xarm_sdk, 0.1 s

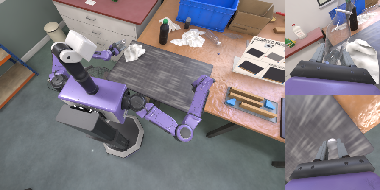R 357 -597 928, 26 1 -96, -67 -72 -19, 31. L 664 88 951, 90 -42 -12, -41 -72 -57, 50. Base. Camera -199 -372 1823, 42 15 -90, 27 -96 -4
right.set_servo_cartesian([356.9, -596.6, 927.9, -169.0, -10.8, -44.8])
right.set_gripper_position(281)
left.set_servo_cartesian([664.3, 87.9, 951.4, -102.2, -54.7, -104.9])
left.set_gripper_position(451)
base.move(0.0, 0.0, 0.0)

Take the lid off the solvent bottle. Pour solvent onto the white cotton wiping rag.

right.set_servo_cartesian([336.5, -679.3, 909.9, -173.3, -4.6, -70.2])
right.set_gripper_position(193)
left.set_servo_cartesian([708.4, 92.5, 949.9, -97.4, -44.6, -105.5])
left.set_gripper_position(398)
